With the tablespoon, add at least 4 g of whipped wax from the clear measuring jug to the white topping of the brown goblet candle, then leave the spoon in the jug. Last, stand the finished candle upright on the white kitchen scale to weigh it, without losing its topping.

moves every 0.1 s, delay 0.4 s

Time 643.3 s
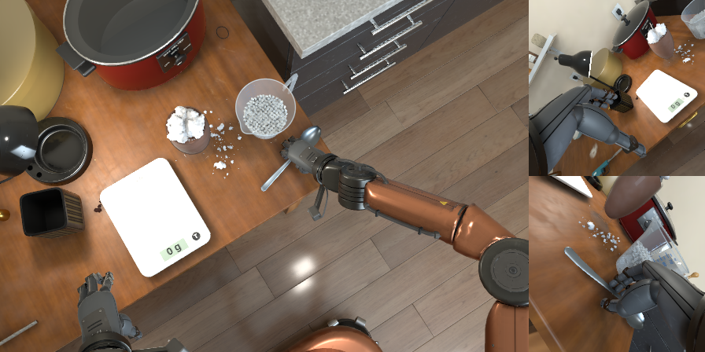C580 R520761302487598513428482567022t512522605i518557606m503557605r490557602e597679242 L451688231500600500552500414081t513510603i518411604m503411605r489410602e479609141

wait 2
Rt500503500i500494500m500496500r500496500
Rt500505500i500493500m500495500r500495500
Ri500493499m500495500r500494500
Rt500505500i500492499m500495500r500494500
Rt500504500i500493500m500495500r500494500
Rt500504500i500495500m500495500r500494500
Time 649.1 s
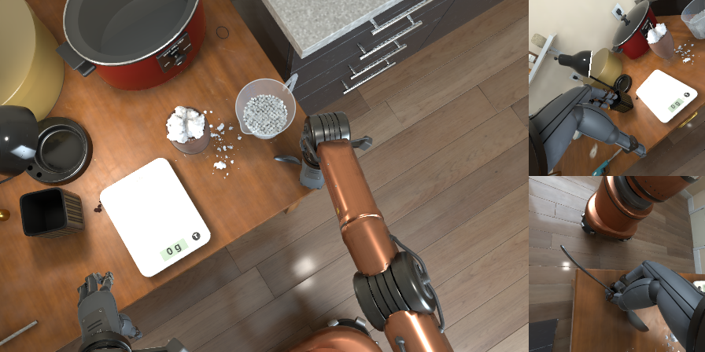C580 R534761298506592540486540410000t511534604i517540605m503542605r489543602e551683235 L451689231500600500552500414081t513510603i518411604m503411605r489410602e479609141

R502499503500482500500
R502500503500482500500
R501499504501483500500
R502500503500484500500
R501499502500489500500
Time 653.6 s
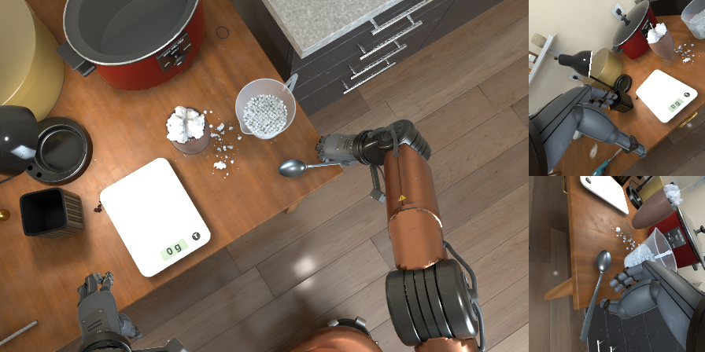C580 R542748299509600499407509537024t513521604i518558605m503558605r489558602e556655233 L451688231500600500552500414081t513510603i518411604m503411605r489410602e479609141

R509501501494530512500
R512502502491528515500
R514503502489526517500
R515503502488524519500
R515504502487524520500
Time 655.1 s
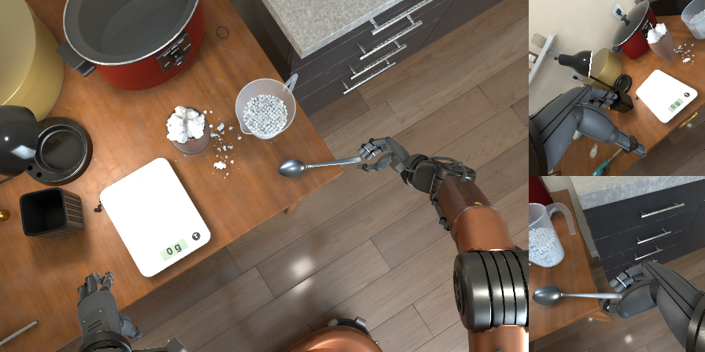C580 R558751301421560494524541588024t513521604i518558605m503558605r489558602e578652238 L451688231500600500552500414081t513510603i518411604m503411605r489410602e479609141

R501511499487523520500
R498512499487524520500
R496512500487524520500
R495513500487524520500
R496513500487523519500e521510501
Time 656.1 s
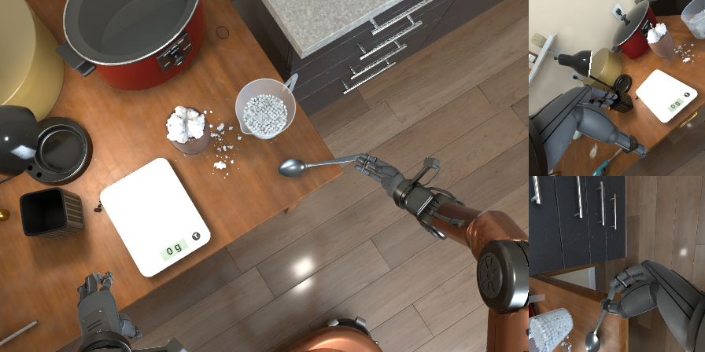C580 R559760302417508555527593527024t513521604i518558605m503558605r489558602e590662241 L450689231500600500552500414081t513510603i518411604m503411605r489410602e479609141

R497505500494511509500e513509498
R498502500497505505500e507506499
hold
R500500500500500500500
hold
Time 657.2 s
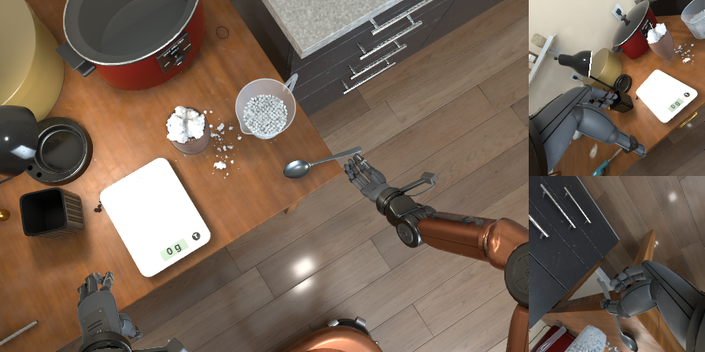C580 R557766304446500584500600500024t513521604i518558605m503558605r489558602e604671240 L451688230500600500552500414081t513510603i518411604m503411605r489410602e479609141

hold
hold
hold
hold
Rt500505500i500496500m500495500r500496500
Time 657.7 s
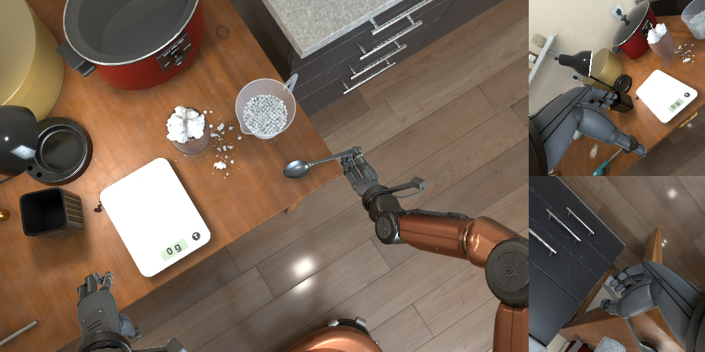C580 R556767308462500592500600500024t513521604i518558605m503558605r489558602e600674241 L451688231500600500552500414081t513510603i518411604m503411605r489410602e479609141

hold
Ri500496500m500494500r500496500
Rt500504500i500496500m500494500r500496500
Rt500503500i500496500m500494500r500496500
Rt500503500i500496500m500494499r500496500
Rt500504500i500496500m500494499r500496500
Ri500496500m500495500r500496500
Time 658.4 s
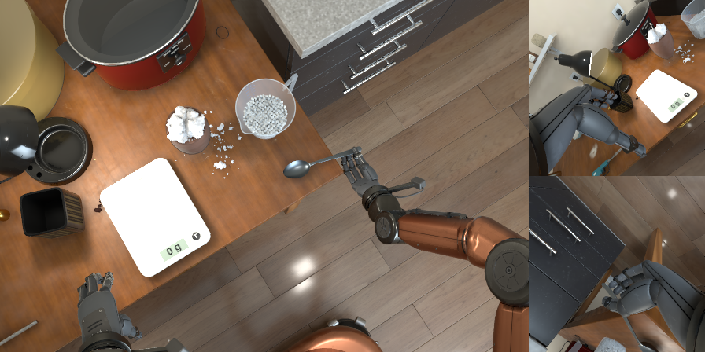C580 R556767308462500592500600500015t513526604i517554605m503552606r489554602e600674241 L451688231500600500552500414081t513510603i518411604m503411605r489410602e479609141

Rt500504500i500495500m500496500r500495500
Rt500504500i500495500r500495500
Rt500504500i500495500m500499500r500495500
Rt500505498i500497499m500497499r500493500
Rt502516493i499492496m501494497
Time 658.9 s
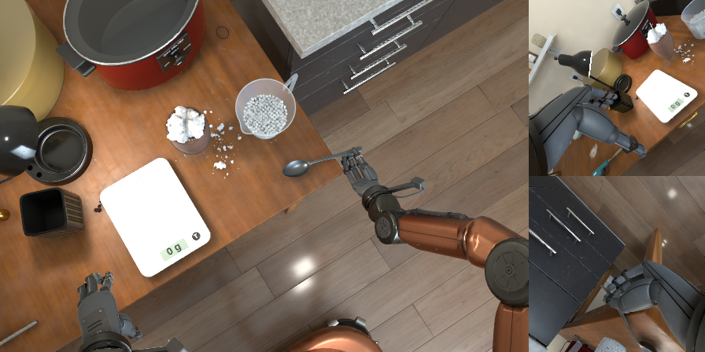C580 R556767308462500592500600500003t513530604i518548605m503544605r489548602e600674241 L451688231500600500552500414081t513510603i518411604m503411605r489410602e479609141

Rt503526486i499486492m501491495
Rt504527485i499485492m501491494r502495498
Rt503527486i500484492m500490494r502494497
Rt503526486
Rr501497498
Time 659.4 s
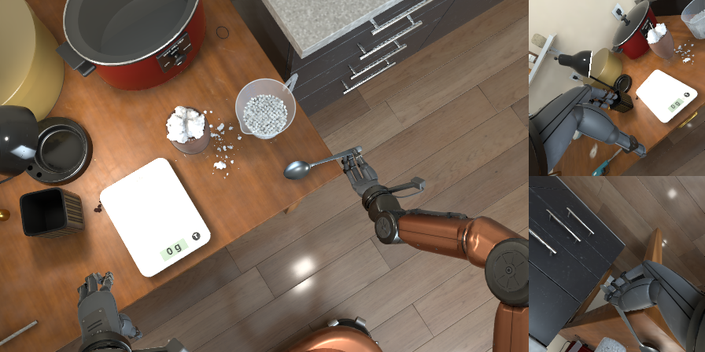C580 R556767308462500592500600500000t513533604i517544605m504543605r489540602e600674241 L451688231500600500552500414081t513510603i518411604m503411605r489410602e479609141

hold
hold
R499486500
R499471501501500498500
R499456504503500493500
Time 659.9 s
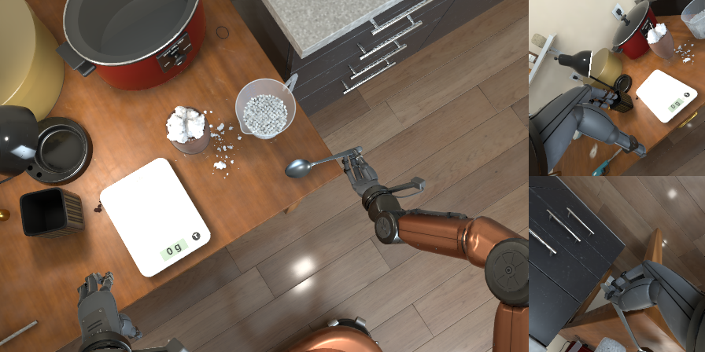C580 R556767308462500592500600500000t514534604i517544605m506542605r490539602e600674241 L451688231500600500552500414081t513510603i518411604m503411605r489410602e479609141

R499449507504500489500
R498445509505500486500
R497444509505500485500m498489494e471450485
R495443509506500484500
R493444509506501484500
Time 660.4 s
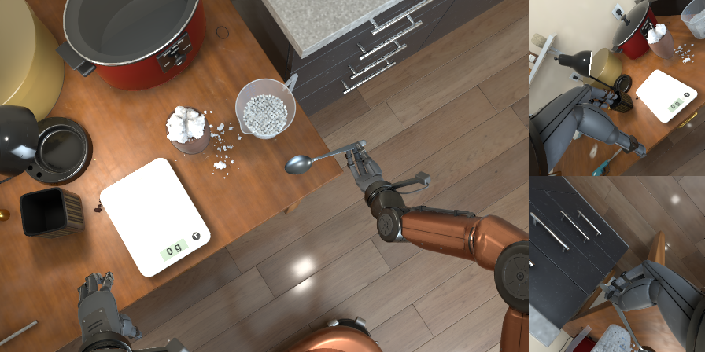C580 R556751309461501592510599503000t514534604i517544605m506542605r490539602e596659239 L451688231500600500552500414081t513510603i518411604m503411605r489410602e479609141

R491447510506501484500m500491495r500498499
R489450511506500483500
R487456512506500482500
R486462512506500483500
R484469513506500483500
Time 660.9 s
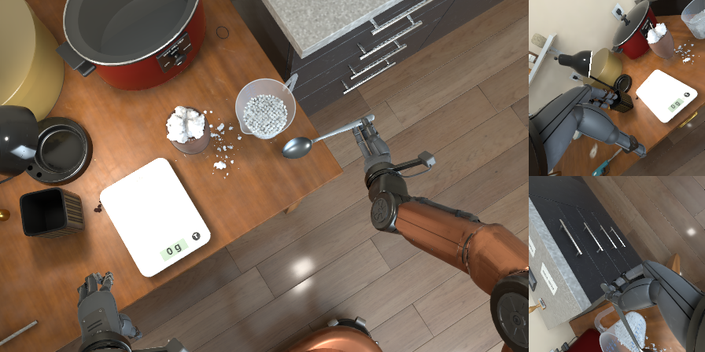C580 R553721314462502592539591514000t514535603i517544605m503542605r490539602e581635230 L451688230500600500552500414081t513510603i518411604m503411605r489410602e479609141

R482474514506500482500
R480478514506500482500
R478482514507500482500
R477485513507500482500e468515497
R477488513506500483500
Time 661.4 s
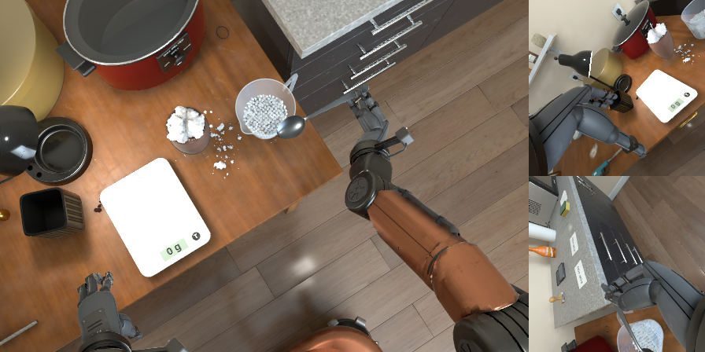C580 R545702321462505592566571523000t513535603i517544605m503542605r490539602e565630223 L451688231500600500552500414081t513510603i518411604m503411605r489410602e479609141

R476494513506500483500
R477503512506500484500
R484514508504500489500
R492523504502500494500
R497527501
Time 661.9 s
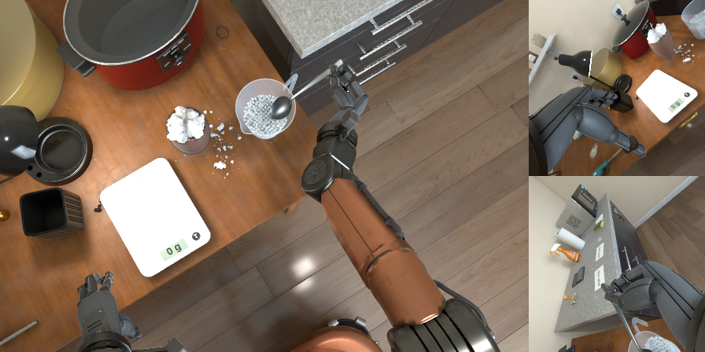C580 R533695329464506593585543531000t513535603i517544605m503542605r490539602e549638222 L451688230500600500552500414081t513510603i518411604m503411605r489410602e479609141

R499527500
R499523499500500501500
R498519498500500502500
R496517498499500502500
R496515498499500503500t502525487
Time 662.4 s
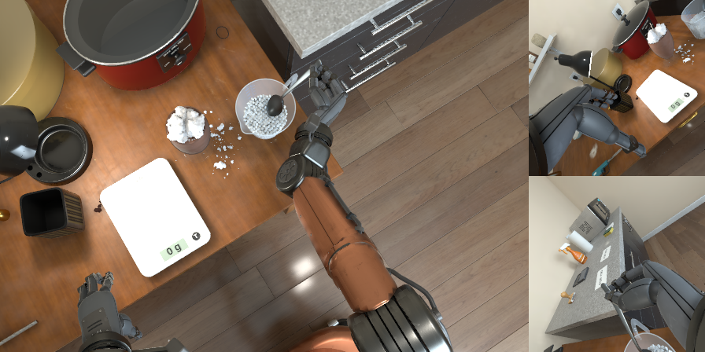C580 R528706331464507593589531532000t513535603i517544605m503542605r490539602e544649224 L451688231500600500552500414081t513510603i518411604m503411605r489410602e479609141

R497515498499500504500
R498515499498500505500
R499513500497500507500
R501511500496500510500
R504508501495500513500
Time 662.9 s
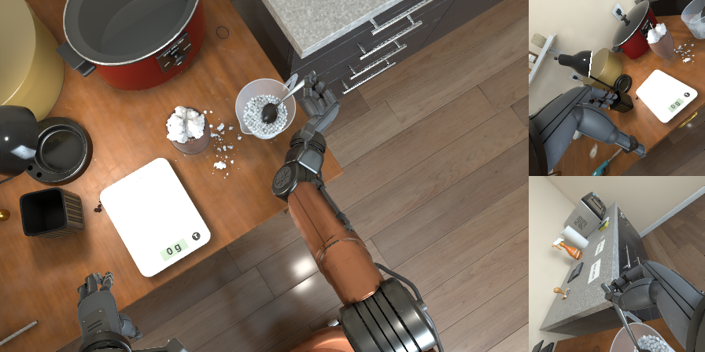C580 R526716330464506593588536532000t513535603i517544605m503542605r490539602e542657226 L451688231500600500552500414081t513510603i518411604m503411605r489410602e479609141

R506507502494500514500
R507505502494499514500e511492504
R509504503494499514500e512492504
R509504503494500515500
R509504503493500515500
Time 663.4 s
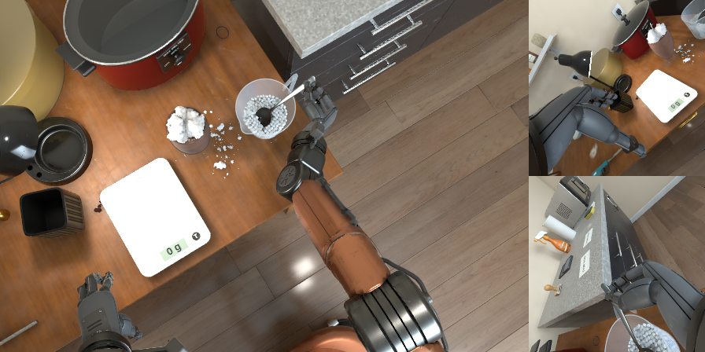C580 R527722331463506593580552528000t513535603i517544605m503542605r490539602e544658228 L451688231500600500552500414081t513510603i518411604m503411605r489410602e479609141

R509504503493500515500
R509504503494500515500
R508505503494500516500
R507507503493500517500
R507507503493499517500
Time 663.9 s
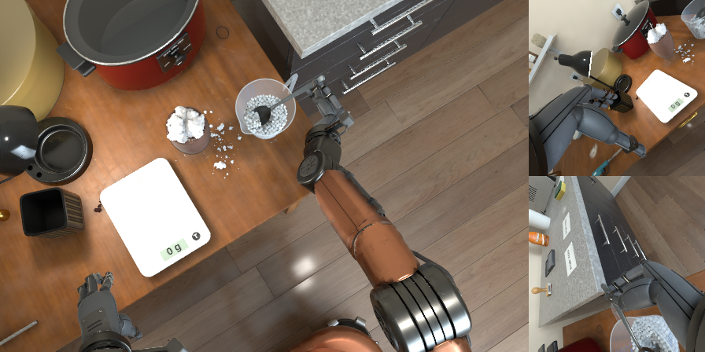C580 R531725332461507592563575521000t513535603i517544605m503542605r490539602e552654231 L451688231500600500552500414081t513510603i518411604m503411605r489410602e479609141

R506509502493499517500
R504508501493500517500
R502504500493500517500
R499496500494499515500
R496489501496499512500
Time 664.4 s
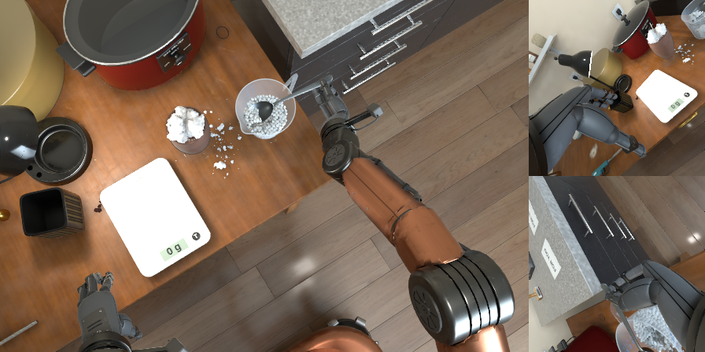C580 R535729334459506591534594509000t513535603i517544605m503542605r490539602e568653236 L451688231500600500552500414081t513510603i518411604m503411605r489410602e479609141

R488483503497497507500
R480478506499495502500
R473473508501494499500t501525487m501490494r500498499
R470472508502493497500
R469470508503493495500
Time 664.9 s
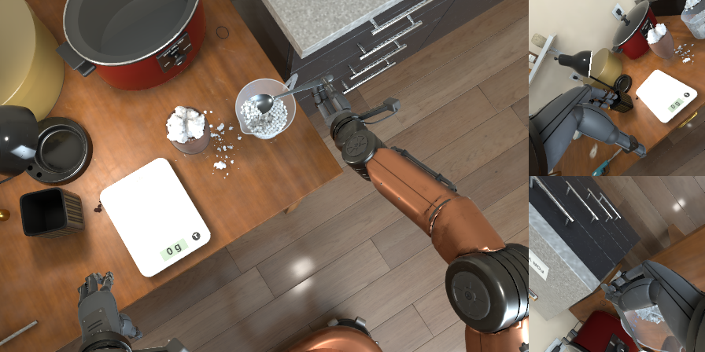C580 R534728335457505590511599500000t513535603i517544605m503542605r490539602e577654238 L451688231500600500552500414081t513510603i518411604m503411605r489410602e479609141

R471469506504495493500
R476468499506498489500
R483469492508501486500
R487471488510504485500i499485493m497489494
R488473486511505485500
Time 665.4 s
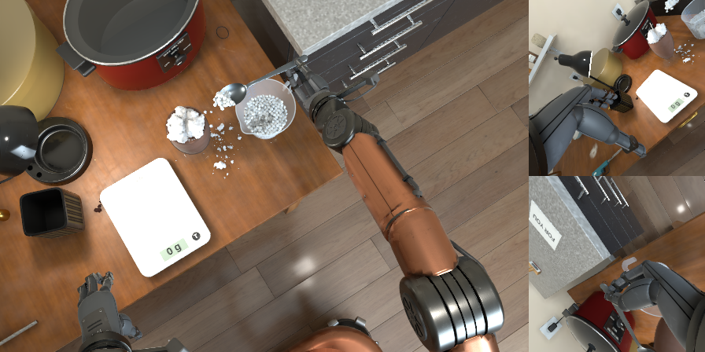C580 R519713339447505585516599505000t513534604i517544605m507542605r489539602e560651233 L451688231500600500552500414081t513510603i518411604m503411605r489410602e479609141

R489476486510504487500
R491480488508503489500i499486493m498488493
R495488494505502493500
R498496498i499485492
Ri501482490m500489493
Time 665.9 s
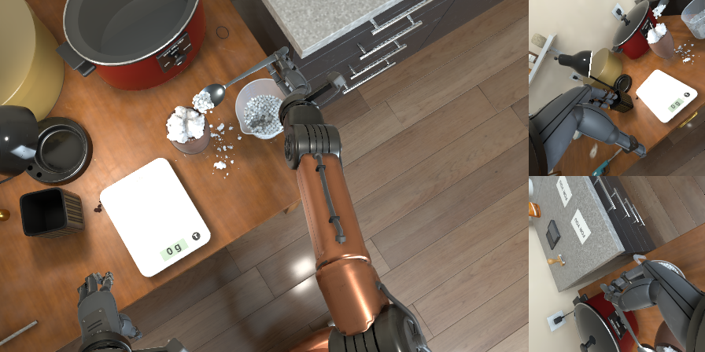C580 R510698334451504587541589519000t513534604i518544605m506542605r489539602e538648219 L451688230500600500552500414081t513510603i518411604m503411605r489410602e479609141

hold
Ri499486493m501490494
Ri498488494r501497499
hold
Rt503525487i501483491m503492495
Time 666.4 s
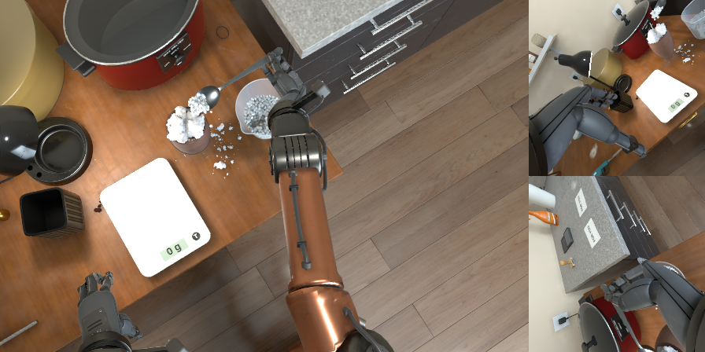C580 R508693332453503588549584524000t513534604i518543605m504542605r489540602e529650212 L451688231500600500552500414081t513510603i518411604m503411605r489410602e479609141

Ri502481490
hold
Rt502525487i500484492m500489493
Ri499486493m499488493
hold
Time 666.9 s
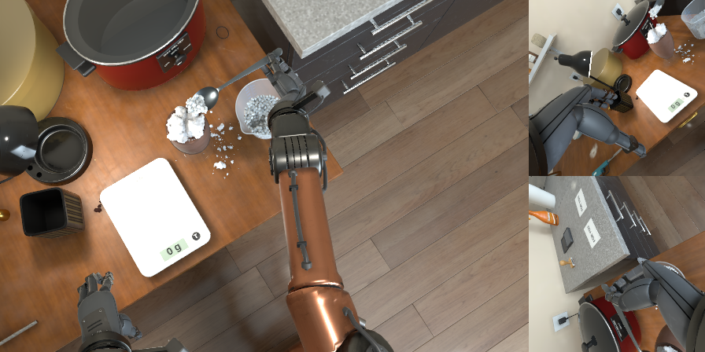C580 R508694332453503588549584524000t513534604i516544605m504542605r489539602e529650212 L451688231500600500552500414081t513510603i518411604m503411605r489410602e479609141

Ri499487494m501490494
hold
hold
Ri501481490m503492495
hold
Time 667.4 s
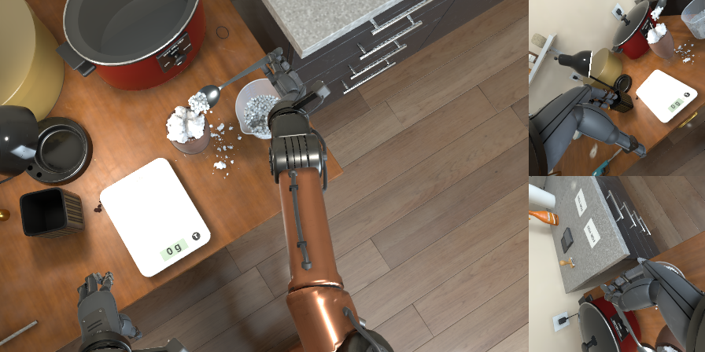C580 R508694332453503588549584524000t513534604i517544605m502542605r489539602e529650212 L451688231500600500552500414081t513510603i518411604m503411605r489410602e479609141

hold
Ri499486493m499488493
Ri498489494m498487492r501496498
hold
Ri500485493m500489494
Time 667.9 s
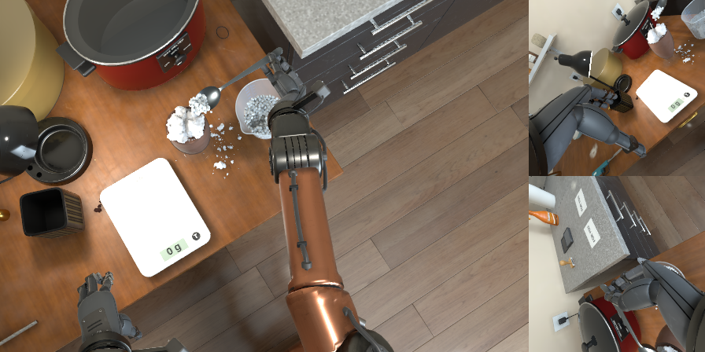C580 R508693332453503588549584524000t513534604i518543605m506542605r489540602e529650212 L451688231500600500552500414081t513510603i518411604m503411605r489410602e479609141

Ri501481491m501491495r501498499
hold
Ri501482491r500499500
Ri499486493m502493496
hold
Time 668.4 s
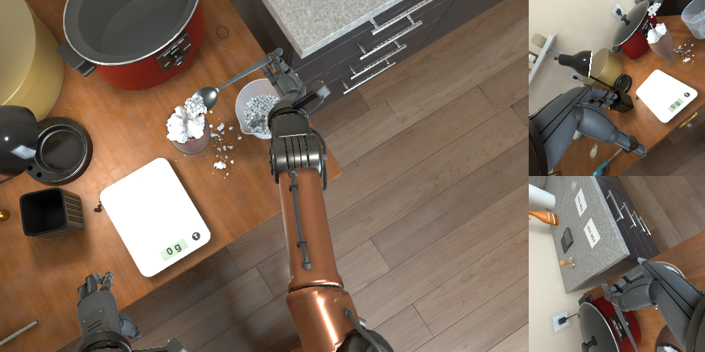C580 R508693332453503588549584524000t513534604i514544605m503541605r489537601e529650212 L451688231500600500552500414081t513510603i518411604m503411605r489410602e479609141

hold
hold
hold
hold
hold
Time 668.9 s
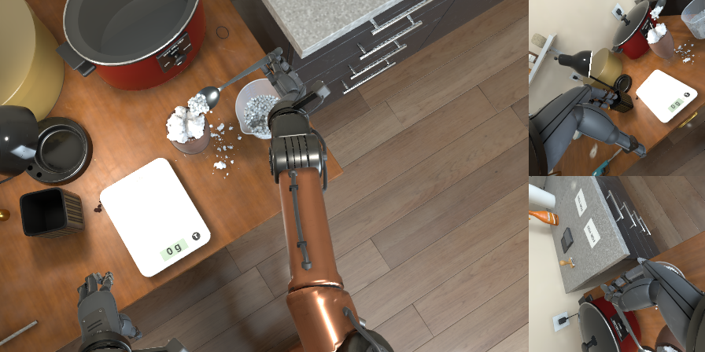C580 R508693332453503588549584524000t513534604i517544605m501541605r489539602e529650212 L451688231500600500552500414081t513510603i518411604m503411605r489410602e479609141

R496495501501499496500
R491491503503497492500
R488490503504496491500t501525487m503492495r501497498
R489490504504496491500
R489490503504496490500
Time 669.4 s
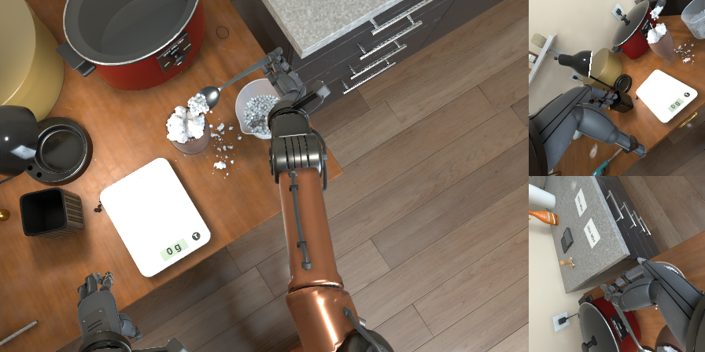C580 R508693332453503588551583524000t513534604i517544605m501541605r489539602e529651212 L451688231500600500552500414081t513510603i518411604m503411605r489410602e479609141

R489490502505496491500m499489493r501497499
R489491500505497492500
R490492498505498492500
R491492497505498492500m500490494
R491492497505497493500
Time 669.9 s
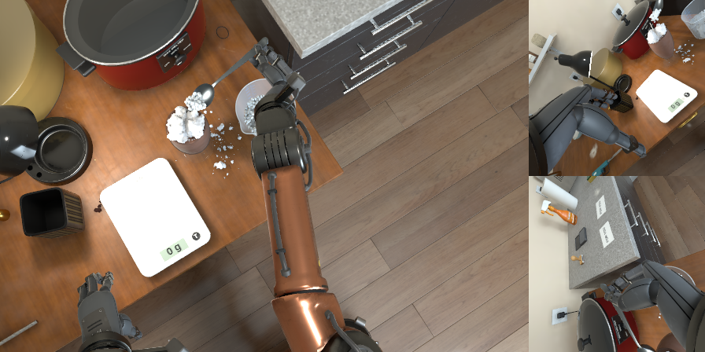C580 R501688334447505584562570535000t513534604i518544605m506542605r489539602e526657212 L451688231500600500552500414081t513510603i518411604m503411605r489410602e479609141

R491492497505497493500
R490493496505498493500m498489493
R490493496505498493500
R491494496505498494500
R495496497503499496500
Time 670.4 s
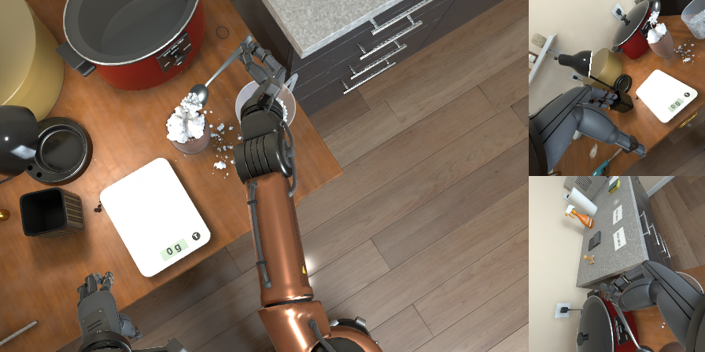C580 R496684333443506582569557544000t513534604i518543605m507542605r489538602e523661209 L451688231500600500552500414081t513510603i518411604m503411605r489410602e479609141

hold
hold
R500500500
hold
hold
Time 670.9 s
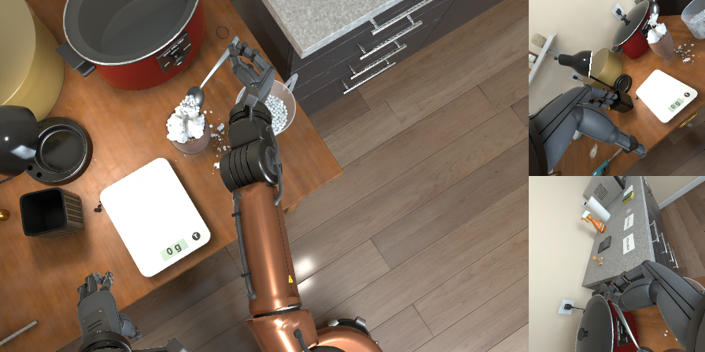C580 R492681331442506581573548549000t513534604i518544605m505542605r489538602e520663207 L451688231500600500552500414081t513510603i518411604m503411605r489410602e479609141

hold
Rt501525487m499490494r501497498
R500499499
R498497498502499498500
R495495496504498495500
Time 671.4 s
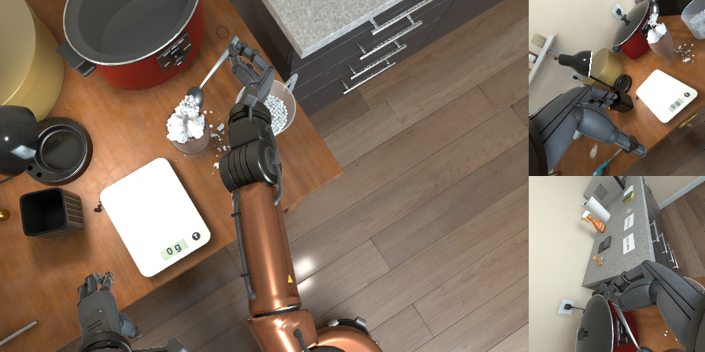C580 R492681331442506581573548549000t513534604i518544605m505542605r489538602e520664207 L451688231500600500552500414081t513510603i518411604m503411605r489410602e479609141

R494494495504498494500m499489493
R494494495504498495500
R495495496504499495500m499490494
R495496496504499496500m501493497
R495496496503499497500
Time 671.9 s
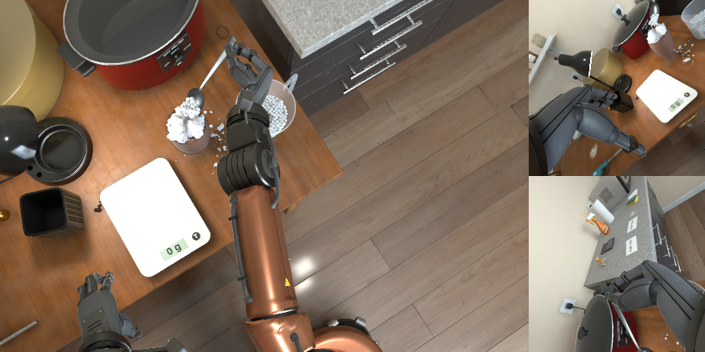C580 R491680330441506580574542552000t513534604i518544605m506542605r489538602e520664206 L451688231500600500552500414081t513510603i518411604m503411605r489410602e479609141

R495496496503500496500m500491495
R495497496503500496500
R495496496503500496500
R495496496503500497500
R494496495503499497500
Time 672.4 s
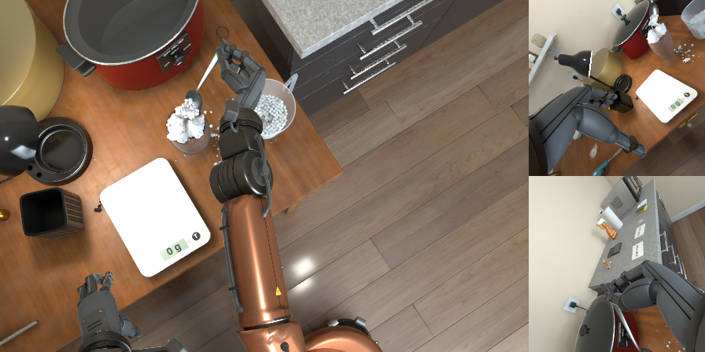C580 R488678328439505579576533556000t513534604i518544605m503542605r489538602e517666204 L451688231500600500552500414081t513510603i518411604m503411605r489410602e479609141

R495496495503499496500
R495497495503500496500
R495497496503500496500
R494497496504500496500
R494497495504500496500
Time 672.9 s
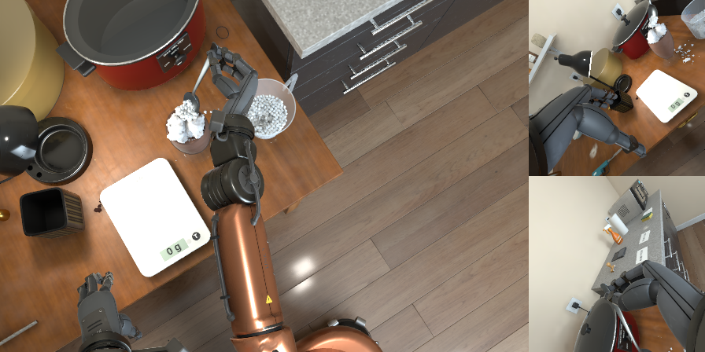C580 R485676325439505579578523558000t513534604i518544605m503541605r489538602e515670201 L451688231500600500552500414081t513510603i518411604m503411605r489410602e479609141

R495497495503500497500
R495497495503500497500
R495497495503500496500
R494497495503500496500
R494497495504500496500
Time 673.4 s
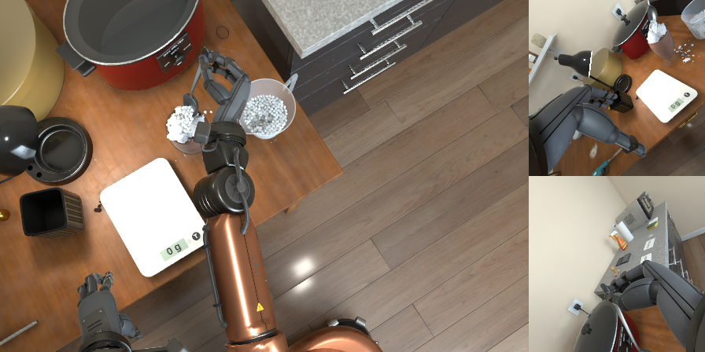C580 R482675323439505579579514559000t513534604i518544605m503541605r489538602e514674200 L451688231500600500552500414081t513510603i518411604m503411605r489410602e479609141

R494497495504500496500
R494498495503500496500
R494497494503500496500
R494498494503500496500
hold
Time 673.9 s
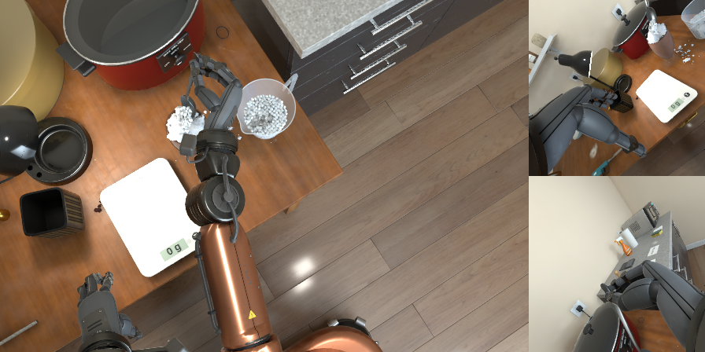C580 R478673320440504580580504560000t513534604i518544605m503541605r489538602e513679198 L451688231500600500552500414081t513510603i518411604m503411605r489410602e479609141

R499499499
hold
hold
hold
hold
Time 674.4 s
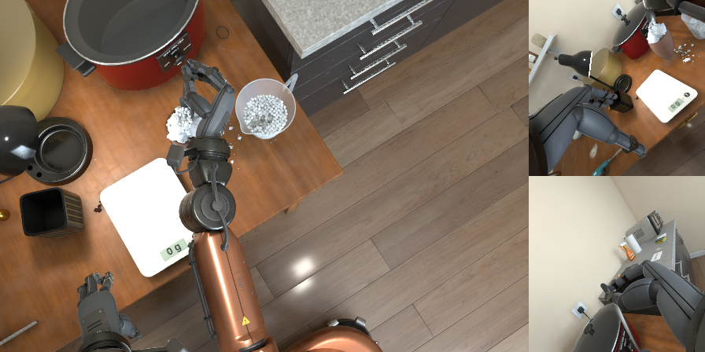C580 R476673318440504580580497560000t513534604i518544605m503541605r489538602e512681197 L451688231500600500552500414081t513510603i518411604m503411605r489410602e479609141

R501499500
hold
hold
hold
hold
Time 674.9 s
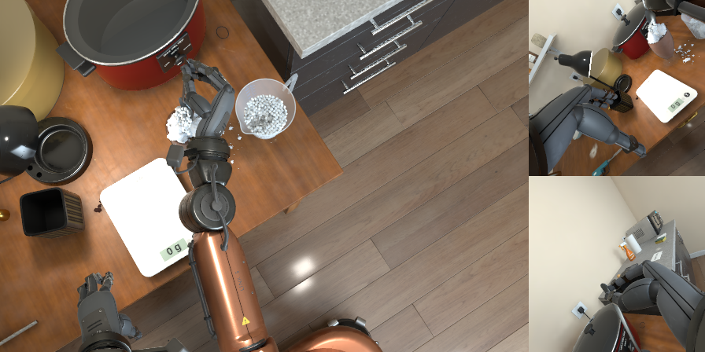C580 R476673318440504580580497560000t513534604i518544605m503541605r489538602e512681197 L451688231500600500552500414081t513510603i518411604m503411605r489410602e479609141

hold
hold
hold
R497499497502500498500
R494498494504500495500
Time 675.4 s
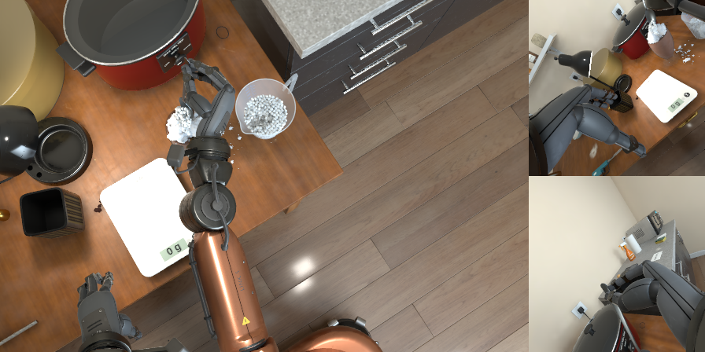C580 R476673318440504580580497560000t513534604i518544605m503541605r489538602e512681197 L451688231500600500552500414081t513510603i518411604m503411605r489410602e479609141

R493498493505500494500
R493497493505500495500
R493499493505500495500
R492499493505500495500t500525487m501492495
R492499493505500495500
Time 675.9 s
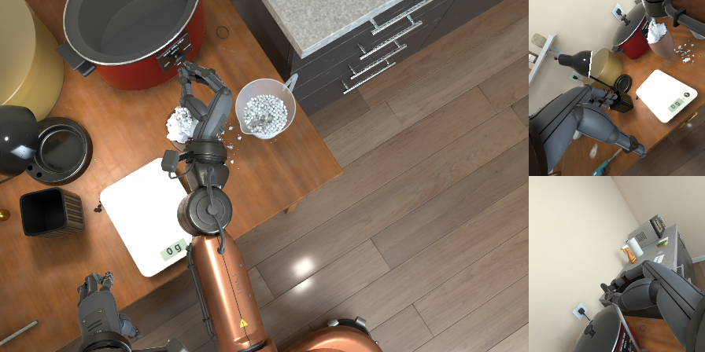C580 R474672317440504580580491560000t513534604i518544605m503541605r489538601e512683196 L451688231500600500552500414081t513510603i518411604m503411605r489410602e479609141

R493499493505500495500
R493500493505500494500
R493499493505500494500m500491494r501498499
R494497494504500496500
R496494496503500498500i499485492m500492495
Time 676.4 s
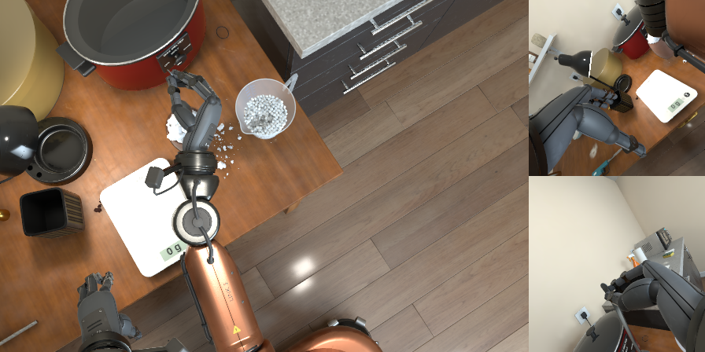C580 R470672313441502580578477558000t513534604i518544605m504541605r489537601e512690195 L451688231500600500552500414081t513510603i518411604m503411605r489410602e479609141

R498492498m502495497
R500490499
R501487499i499483492m502495498
R501486500t500524488i500482491m501493496
R500491500i499483492m501492496
